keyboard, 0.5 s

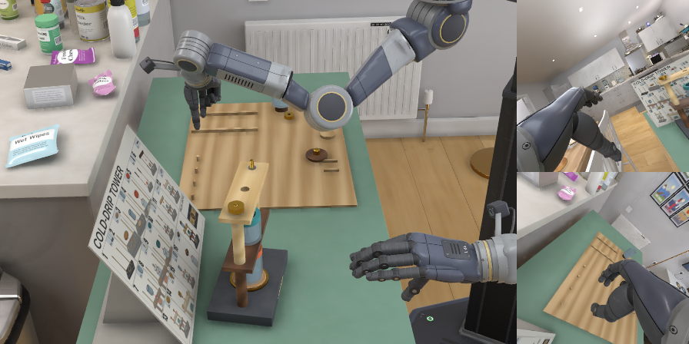R -166 786 1457, 0 100 -3, 2 3 100, 43, tips 15 18 125, 23 76 125, 6 76 125, -10 40 66, -21 39 60. L 165 724 818, -71 69 12, 70 71 9, 96, tips 15 12 123, 21 -106 124, 4 -106 125, -13 -107 122, -28 -104 102. Base. Camera 1013, -2 54 84, 100 3 0

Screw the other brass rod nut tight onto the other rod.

R> d26 f26 w111 i1 e16 l1
